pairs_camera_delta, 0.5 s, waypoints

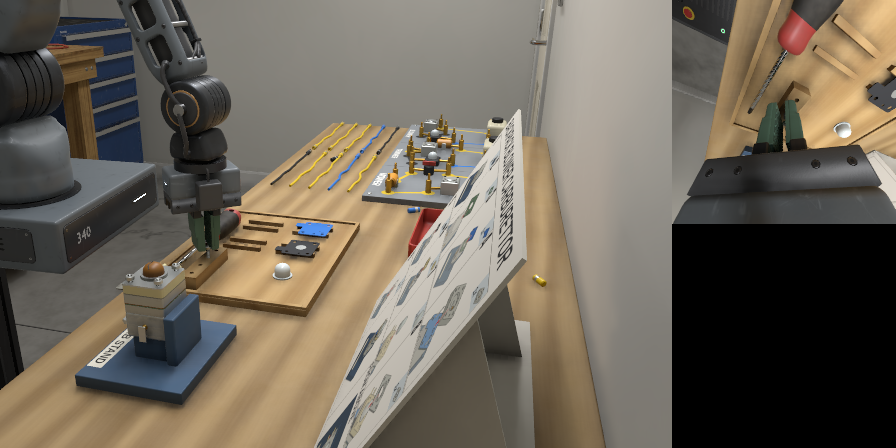R -184 20 909, -1 94 35, 90 -14 41, 8. Base. Camera 1221, 1 -93 -36

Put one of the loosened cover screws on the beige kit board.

position x=+0 y=+2 z=+1 rotation rx=+0.3 ry=+0.4 rz=+0.3 grip=+15 | base forward=+0 left=+0 turn_left=+0.0
